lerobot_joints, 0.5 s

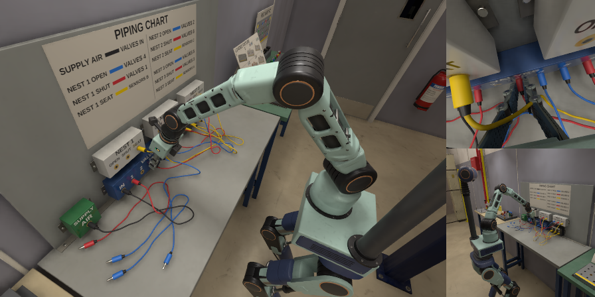R joints -34 37 -28 98 25 25 -6, 646 123 61, 43 1 -90, 0 -100 -1, 13. Torso joints 327. Base. Camera 204 568 696, 27 -69 -67, -90 -43 8
{"j1.pos": -34.5, "j2.pos": 36.5, "j3.pos": -28.0, "j4.pos": 98.4, "j5.pos": 24.9, "j6.pos": 25.1, "j7.pos": -5.6, "grip.pos": 10, "t1.pos": 326.8, "forward.pos": 0.0, "left.pos": 0.0, "turn_left.pos": 0.0}

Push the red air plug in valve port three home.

{"j1.pos": -35.0, "j2.pos": 36.4, "j3.pos": -28.5, "j4.pos": 98.5, "j5.pos": 24.5, "j6.pos": 25.8, "j7.pos": -5.1, "grip.pos": 19, "t1.pos": 326.8, "forward.pos": -0.3, "left.pos": 0.0, "turn_left.pos": 0.0}
